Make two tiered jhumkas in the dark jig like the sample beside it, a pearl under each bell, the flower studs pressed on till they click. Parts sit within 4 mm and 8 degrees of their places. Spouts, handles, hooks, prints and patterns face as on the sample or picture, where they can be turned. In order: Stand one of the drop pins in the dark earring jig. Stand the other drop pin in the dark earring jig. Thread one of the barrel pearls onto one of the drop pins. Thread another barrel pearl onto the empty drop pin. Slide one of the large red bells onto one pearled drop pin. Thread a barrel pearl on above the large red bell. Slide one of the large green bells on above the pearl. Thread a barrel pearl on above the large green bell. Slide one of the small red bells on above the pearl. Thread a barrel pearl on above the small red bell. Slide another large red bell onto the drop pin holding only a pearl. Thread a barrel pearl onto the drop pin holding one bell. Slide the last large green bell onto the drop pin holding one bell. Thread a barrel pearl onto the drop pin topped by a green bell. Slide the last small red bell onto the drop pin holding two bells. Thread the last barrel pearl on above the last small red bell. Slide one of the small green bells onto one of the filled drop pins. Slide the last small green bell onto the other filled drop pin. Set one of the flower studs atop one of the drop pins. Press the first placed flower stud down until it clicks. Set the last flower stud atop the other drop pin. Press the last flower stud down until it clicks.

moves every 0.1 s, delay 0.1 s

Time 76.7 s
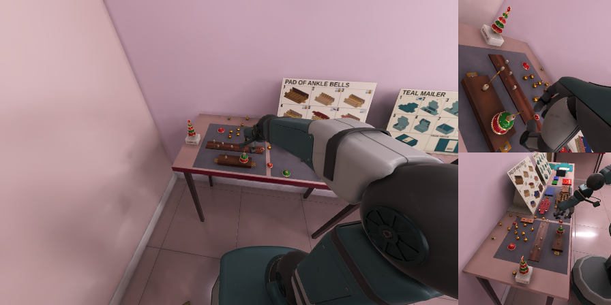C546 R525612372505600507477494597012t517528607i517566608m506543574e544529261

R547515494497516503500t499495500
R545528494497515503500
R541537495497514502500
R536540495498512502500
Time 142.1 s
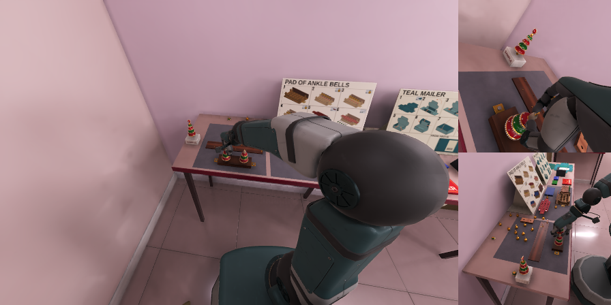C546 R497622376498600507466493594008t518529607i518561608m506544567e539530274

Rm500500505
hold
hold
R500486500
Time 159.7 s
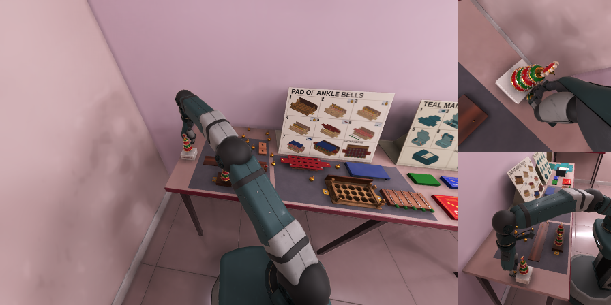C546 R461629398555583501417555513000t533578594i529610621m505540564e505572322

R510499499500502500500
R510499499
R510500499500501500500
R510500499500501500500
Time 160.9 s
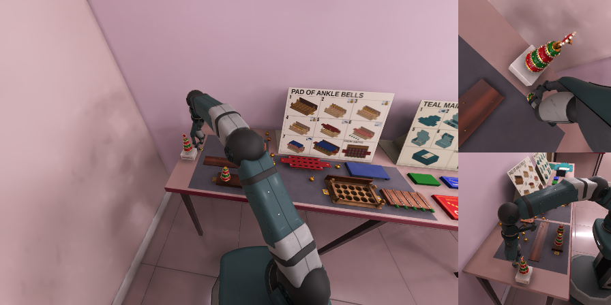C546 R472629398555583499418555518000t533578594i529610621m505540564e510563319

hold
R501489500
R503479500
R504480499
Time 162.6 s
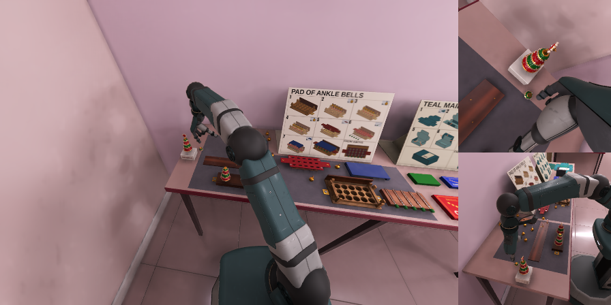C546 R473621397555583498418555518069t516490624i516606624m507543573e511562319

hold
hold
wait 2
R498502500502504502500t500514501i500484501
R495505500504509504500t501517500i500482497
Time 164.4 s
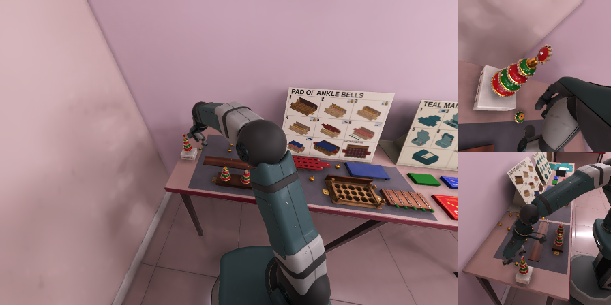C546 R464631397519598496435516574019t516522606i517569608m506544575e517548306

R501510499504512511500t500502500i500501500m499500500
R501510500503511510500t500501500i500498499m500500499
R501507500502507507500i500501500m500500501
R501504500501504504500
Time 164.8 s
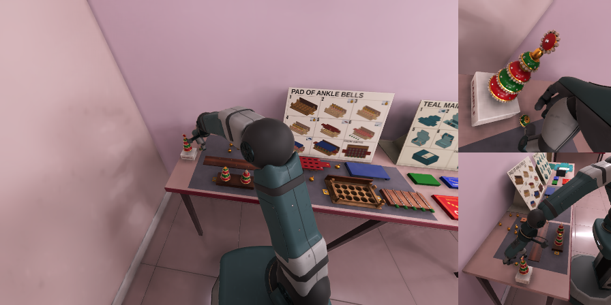C546 R463635397502600500450501586016t517525606i517568607m506544574e519546304

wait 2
Rm500500499
hold
R500501500
R499508501
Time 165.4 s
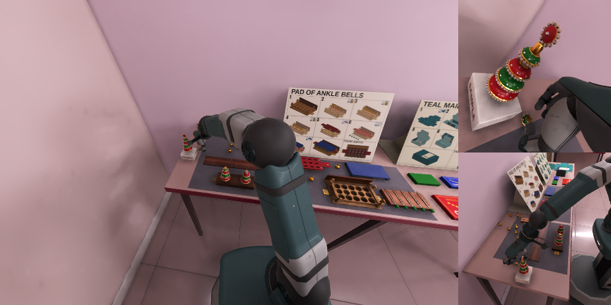C546 R463636397500600500451500587016t517525606i517569608m506544574e519545304

R499514502
R499514502
R500511501
R500506500
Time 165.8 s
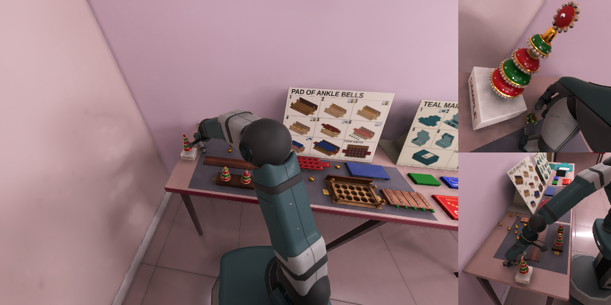C546 R463641397500600500451500587016t517525606i517569608m506544574e518547305

hold
hold
Rt501505500i501496500
hold
Ri500496500
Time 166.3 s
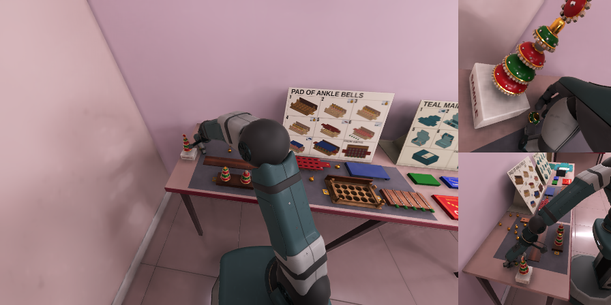C546 R463642397500600500451500587013t517527606i518567607m506543574e518547306

Ri500496501
Ri500496501
Rt500497500i500500501
Rt499500499i500499499
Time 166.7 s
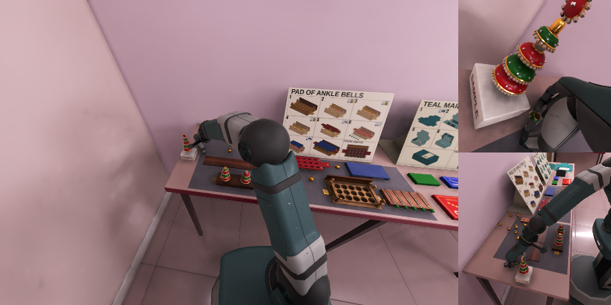C546 R462642397500600500451500587010t518529606i518564608m506543574e518547306

Rt500504498i501495498m500500497
Rt500506498i501494498
Rm500500497
Ri501494498m500500497
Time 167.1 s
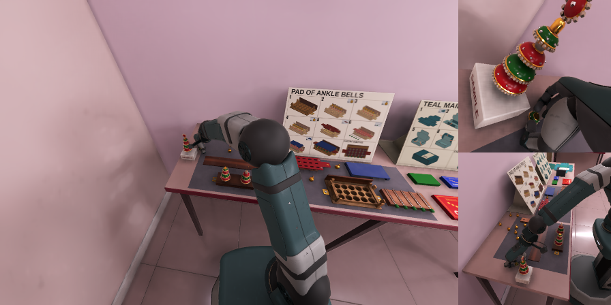C546 R463642397500600500451500587009t517529606i518563607m506543571e518547306

Rm500500497
Rm500500497
Rm500500497
hold
R500499500m500500497
R500487500t500504498m500500497
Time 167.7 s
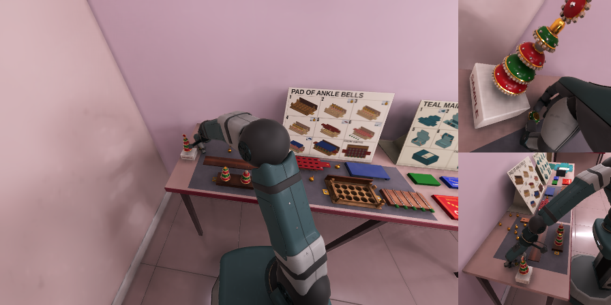C546 R463642397500600500451500587009t518530606i518564608m506544566e518547306

R502473499i500495498
R512463495500501500500t500503498m500501498
R524461490500503500500
R537469484500505500500
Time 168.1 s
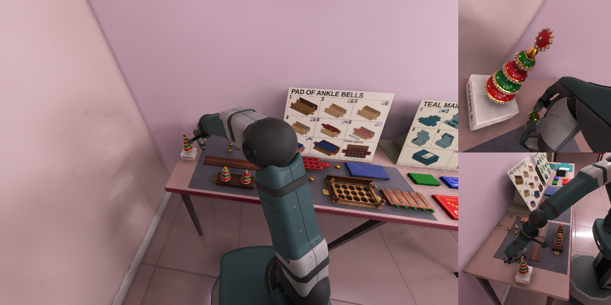C546 R465632396500600500452500588009t518530606i518564608m506544564e521544302

R546477480500506500500i501496498
R550482479500507500500
R551483478499507500500
R552483478499508499500
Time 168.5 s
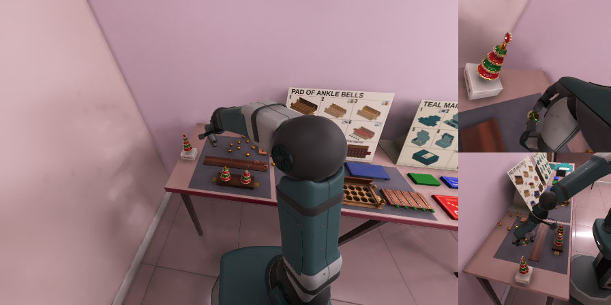C546 R482621389499600501460499591009t518530606i518564608m506545563e531535289

R552483479499508499500t500502499m500500501
R553483479500509500500
R551484479500509500500
R546489481499509499500
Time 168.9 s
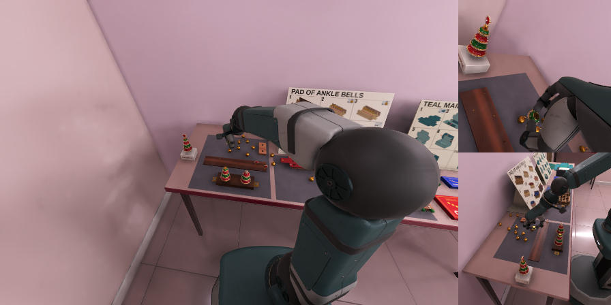C546 R506613378499600501473499596009t518530606i518564608m506545564e541529269

R536495486499507499500
R522502493
R510505498
R504504501500501500500
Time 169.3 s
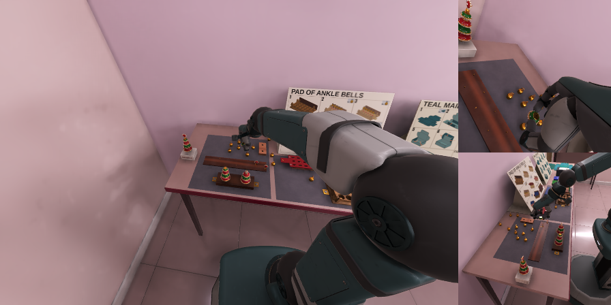C546 R517612373500600501480499598009t518530607i518564608m506545564e543529264

hold
hold
hold
B499500500
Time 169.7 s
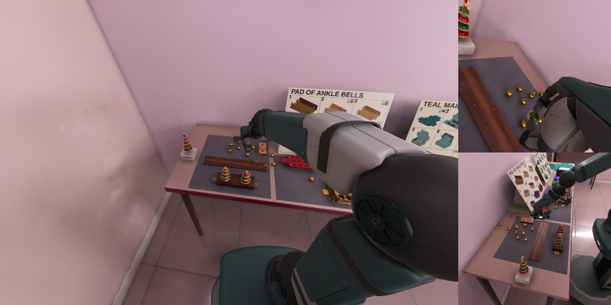C546 R518613373500600501481499598009t518530607i518564608m506545564e543529264

B491500500
B476500500
B460500500
B450500500
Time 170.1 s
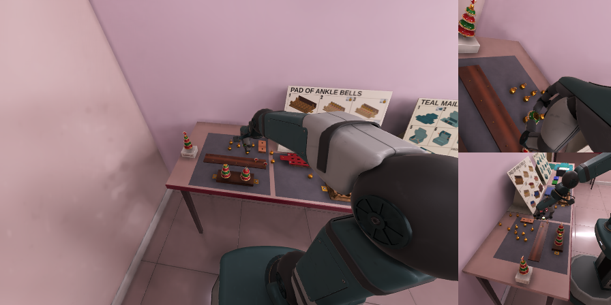C546 R518613373500600500481500598009t518530607i518564608m506545564e543529266

B448500500
B454500500
B467500500
B483500500
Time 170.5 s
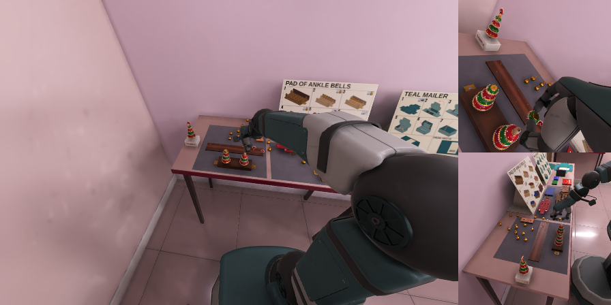C546 R518612373500600501481499598009t518530607i518564608m506545564e543529266

hold
hold
hold
R500500499
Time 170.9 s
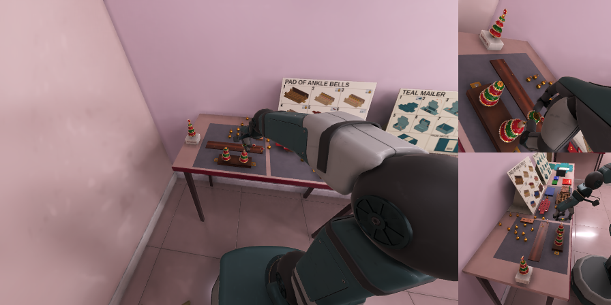C546 R518613373500600501481499598009t518530607i518564608m506545564e543529264

hold
hold
hold
R501506500
R501512500
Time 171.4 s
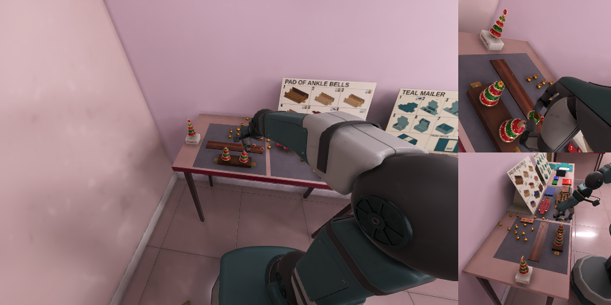C546 R518613373500600501481499598009t518530607i518564608m506545564e543529264

R501514500
R501512500
R501509500
R500508500
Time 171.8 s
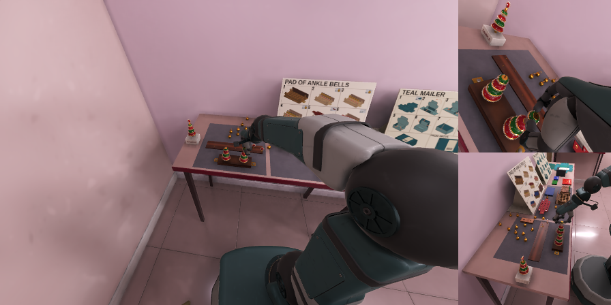C546 R519619373500600501481499598009t518530607i518564608m506545564e543529266

R500507500
R500506500t499502499i500497499
Rt500501500i500499500
R500501500t500499500i500501500
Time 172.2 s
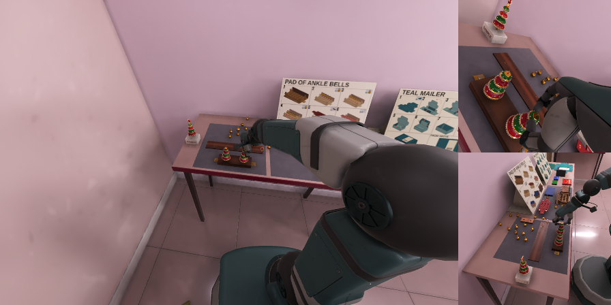C546 R519621373500600501481499598009t518530607i518564608m506545564e542529267

Rt500496501i500503500
Rt500495500i500505500
Rm500499504
Ri499503500m500499507
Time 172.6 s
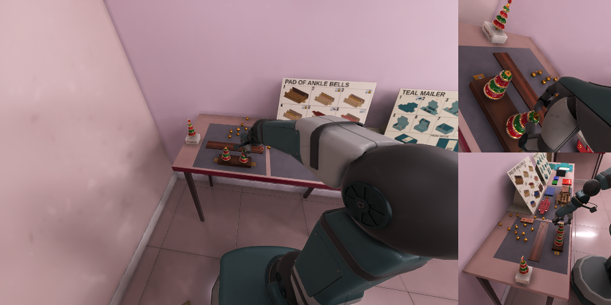C546 R519621373500600501481499598015t518526607i518567608m506545564e542529268

Rt499499500m500499507
Rt499500500m500500506
Rm500500504
hold
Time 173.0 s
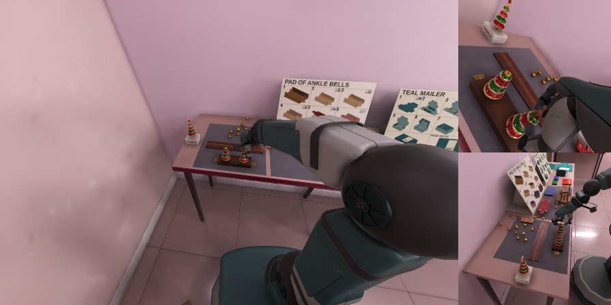C546 R519621373500600501481499598017t517524607i517569608m506543573e542529267

hold
R500486500
R502474502500502501500t501505500i501495500
R509474510500508504500t500503499i500497499
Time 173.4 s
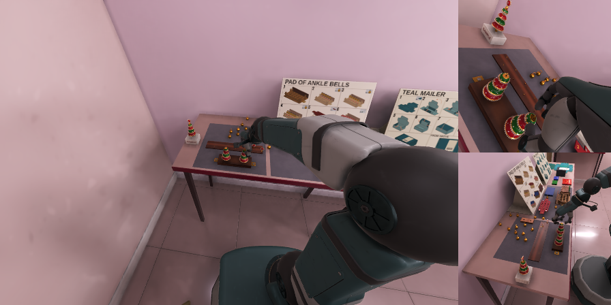C546 R519616373499600501482499598016t517525607i517568608m506543574e543529265

R516483519500513506500t501504500i501496500
R520493525500516508500t500501499i500499499
R521500526501517509500t500502500i500499500
R522508526501517509500t500499499i500498499
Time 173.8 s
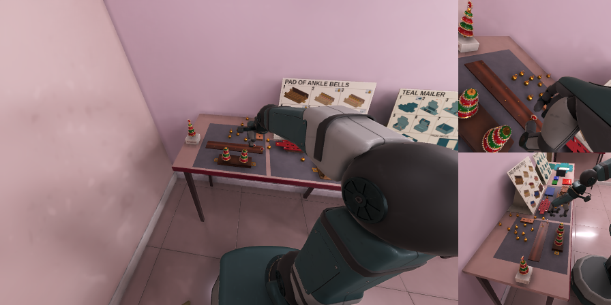C546 R525611381490600502501499600011t518529606i518565607m506543574e543529268

R523516526501517509500t500501500i500499500
R523527525501517509500i500498500
R522534524502516508500t500499501i500500501
R518535519502512507500t500500501
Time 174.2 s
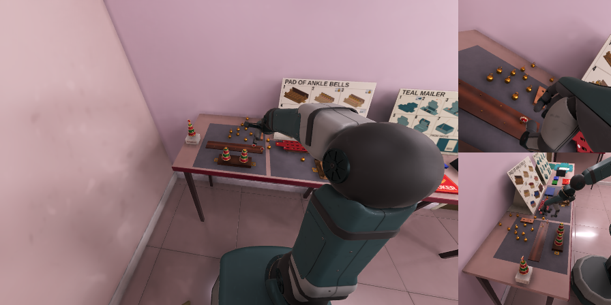C546 R534622393476597507529500596009t517529606i518564608m506543574e543532282

R513530513501509505500
R508520507
R504512503501502501500
R502505500
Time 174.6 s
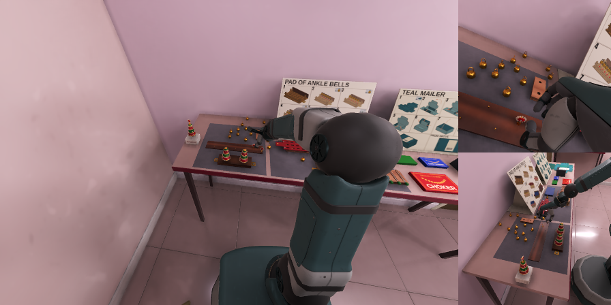C546 R537631397473596510536500593009t517529607i518564608m506543574e544534289

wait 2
R500500500
R499501500
R496504503500499500500
R492508505500498500500
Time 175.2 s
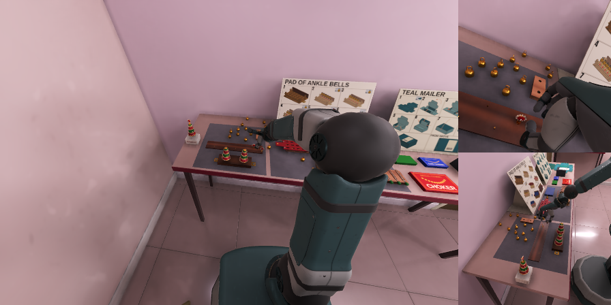C546 R537632397473596511537500593009t517529607i518564608m506543574e544534290

R491512505500498500500
R494513504
R497513502500499500500
R498513501
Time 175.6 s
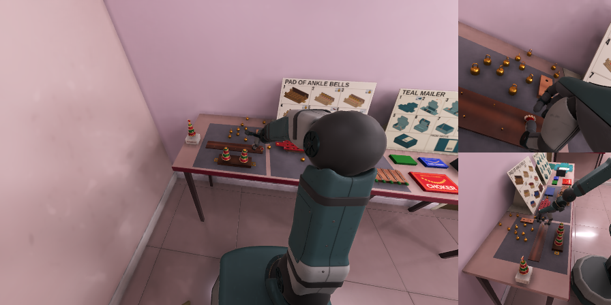C546 R534636399472596510535500594009t517529607i518564608m506543574e543536294

R499510500
R500507500
hold
hold
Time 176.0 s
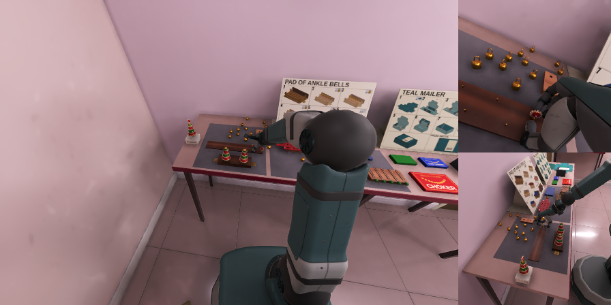C546 R534640400473596510534500594009t518529607i518564608m506543574e543537296

Rt500505500i501495500
hold
Ri500495500
Ri500495500
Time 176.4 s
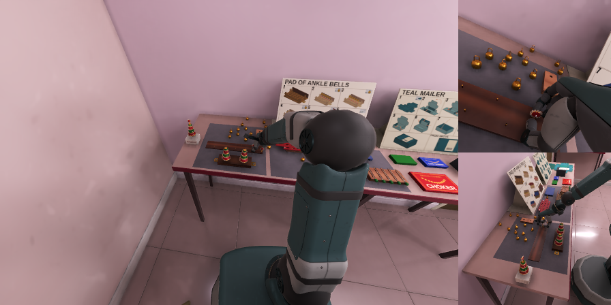C546 R534640399473596510534500594003t518533607i518560608m506543574e543537296

Ri500495500
Rt500502500i500499500
R500501499t500503500
Rt500503500
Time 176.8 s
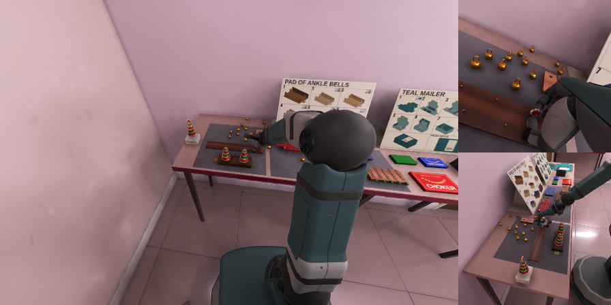C546 R534640400473596510534500594000t518536607i518558608m506543574e543537296

Rt500503500
Rt500503500
hold
Rt500499499i500499499
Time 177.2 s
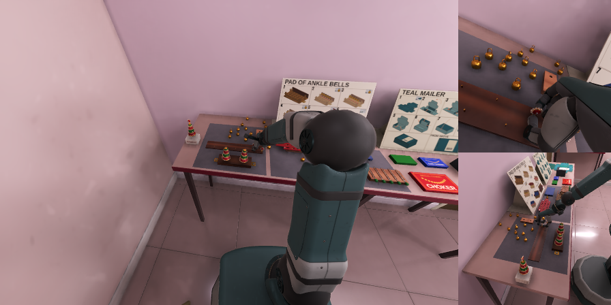C546 R534640400473596510534500594000t518538607i518559608m506543574e543537296

Rt500500498i501496498m500500499
Rm500500497
Rt500501499
Rm500500497
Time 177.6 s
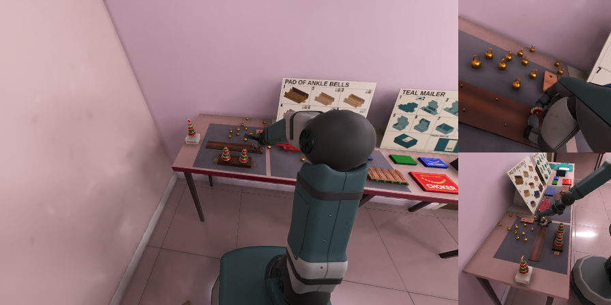C546 R534640400473596510534500594000t518538605i519558608m506543571e543537296

Rm500500497
Rm500500497
Rm500500497
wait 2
R499487499
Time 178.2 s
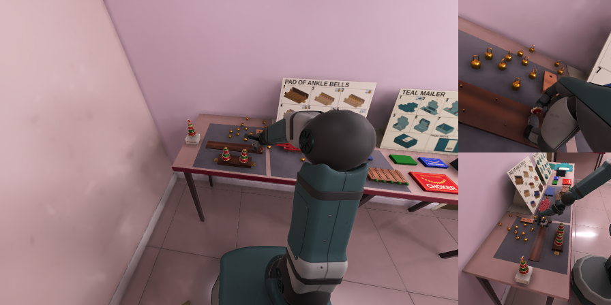C546 R534640400473596510534500594000t518538605i519558608m506544567e543537296

R499473498
R496458492500499500500
R492452486500498500500t500502500
R486453478500497500500
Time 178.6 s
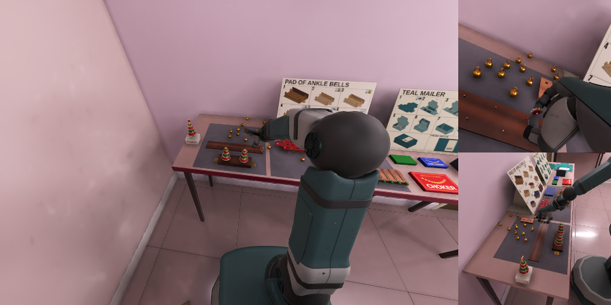C546 R533628397473596510533500594000t518538605i519556607m506543567e543533286

R482458471500496500500
R477469464499495500500
R474479459499493500500
R476492463500494500500
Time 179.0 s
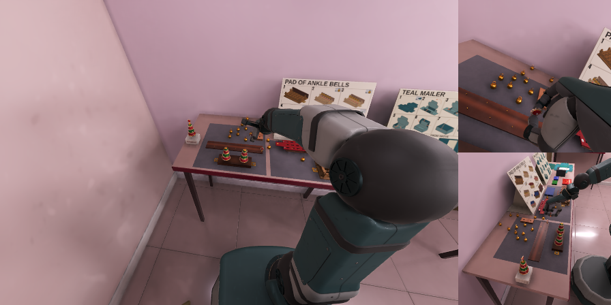C546 R525612384472596508527500596000t518538606i519557607m506543567e543529268

R481501471500495500500
R488507483499497500500
R494507493
R497505499
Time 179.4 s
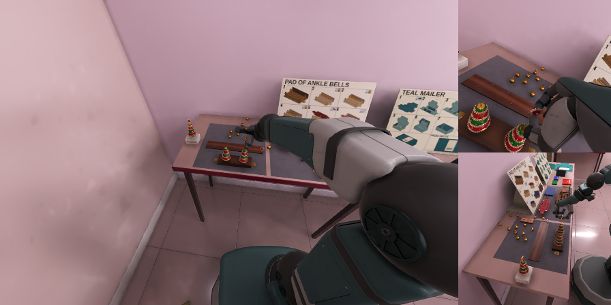C546 R519612374472596507521500598000t518538606i519557607m506543567e544529261

hold
hold
hold
R501506499
